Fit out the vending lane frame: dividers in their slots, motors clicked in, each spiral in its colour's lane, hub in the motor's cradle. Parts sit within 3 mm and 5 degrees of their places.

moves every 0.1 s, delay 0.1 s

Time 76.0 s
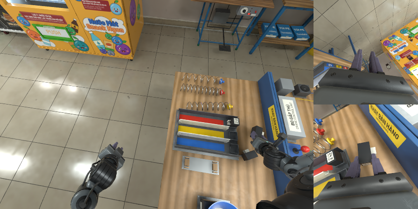C563 R638702303529570565587509452035e642585278 L454683285497582557437454563024e431648168

R492469501508521523500
R490475502508522524500
R490480501508522523500
R489483501507523523500
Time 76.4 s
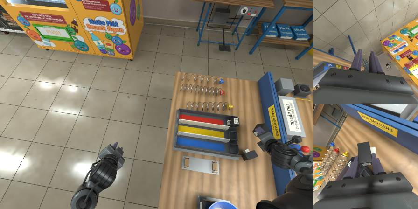C563 R634689304525572565559542431035e644571277 L454683285497582557437454563024e431648168

R488485501507523523500
R487488501507523523500
R487490500507523524500
R487491500506523523500
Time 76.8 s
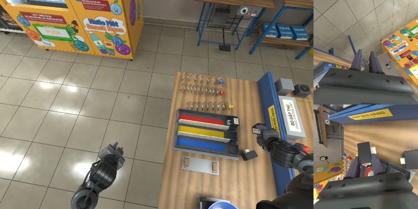C563 R628683304522573564514563423035e644565276 L454683285497582557437454563024e431648168

R487493500505524523500
R487495501506524523500
R487497501506523523500
R487499500505523523500
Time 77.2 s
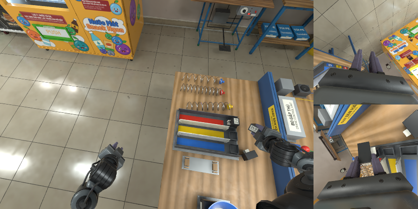C563 R623680304519575564464566434035e644562276 L454683285497582557437454563024e431648168

R487499501504524523500
R488501501504524523500
R488504500504524522500
R488506499504525522500
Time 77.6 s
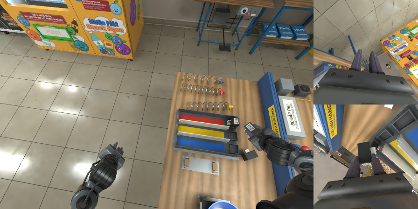C563 R618680304516576563427552455035e644562276 L454683285497582557437454563024e431648168

R489508500503525523500
R490511501503524523500
R491515501503524522500
R494521500502522519500
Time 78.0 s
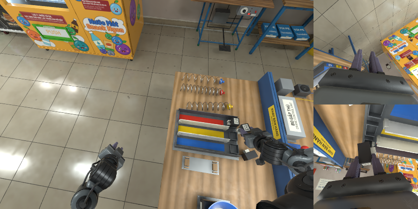C563 R612685305512578561402520494035e644565276 L454683285497582557437454563024e431648168

R496525499502518515500
R498526499501510509500
R500523499
R501518500
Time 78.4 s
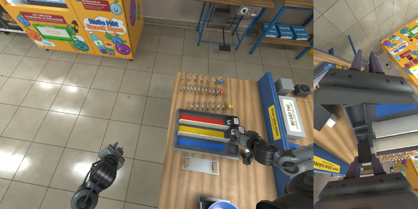C563 R611696304510579561401501516035e643575278 L454683285497582557437454563024e431648168

R500512500
R500506500
hold
hold
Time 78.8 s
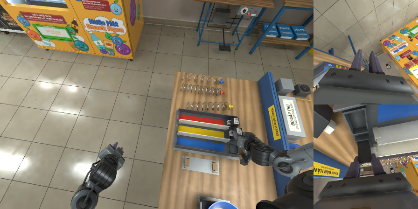C563 R611701304510579561401501516035e642580279 L454683285497582557437454563024e431648168

hold
R500499500501501501500
R501499501
R501502501
R500505501
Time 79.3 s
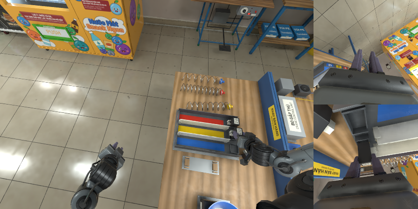C563 R611701304510579561401500516035e642581279 L454683285497582557437454563024e431648168

R499505500502501500500
R500503500504501500500
R500502498506500499500
R500503497508500499500e492526502
